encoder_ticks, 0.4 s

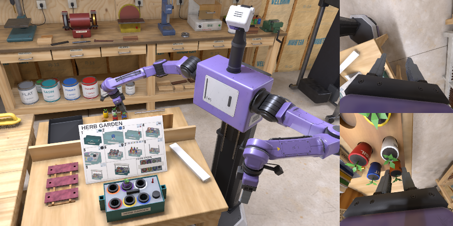R joints 155 115 19 76 -65 -123 -130, 270 -619 64, -33 18 -93, -49 -87 0, 30. L joints 141 81 46 114 -43 -115 10, 431 385 313, 0 0 -100, 85 53 0, 54. Torso joints 841. Base. Camera 1116 675 1152, -57 -58 -59, -74 68 4
3811,3356,2264,2909,1310,651,568,30,3653,2967,2576,3343,1564,741,2166,54,841,0,0,2048

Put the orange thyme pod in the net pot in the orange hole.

3746,3332,2331,2946,1361,621,603,27,3654,2969,2576,3344,1564,740,2166,54,841,0,0,2048
